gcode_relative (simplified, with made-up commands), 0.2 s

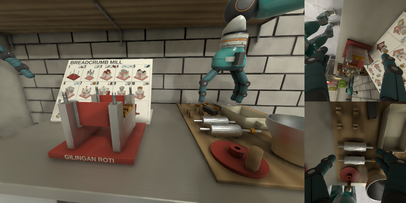R 430 -355 118, 11 -4 -99, -34 -94 0, 98, tips 0 -58 146, 12 57 147, -12 57 147. L 516 204 196, -5 -42 -91, 99 -13 0, 126, tips 0 75 146, 12 -74 147, -12 -74 147. Base. Head -20 14. Camera 196 -32 187, 91 -33 -24, -34 -94 0

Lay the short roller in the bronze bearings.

T1 G91 G1 X-0.9 Y-1.7 Z-4.4 A0.1 B0.0 C0.1 S98.3
T2 G91 G1 X0.0 Y0.0 Z0.0 A0.0 B0.0 C0.0 S125.8
